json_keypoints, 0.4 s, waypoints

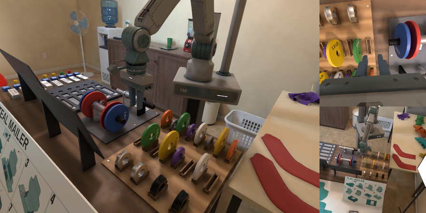R 509 -211 171, -1 0 -100, -45 -89 0, 24. Base. Camera 1056 -20 471, -87 -16 -47, -22 97 7
{"arm": {"points": [510.5, -211.2, 291.0, 519.2, -191.3, 171.0, 499.3, -230.4, 171.1]}, "base": [0.0, 0.0, 0.000]}

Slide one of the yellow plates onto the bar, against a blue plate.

{"arm": {"points": [560.0, -76.7, 259.4, 568.5, -56.6, 139.4, 548.6, -95.7, 139.4]}}
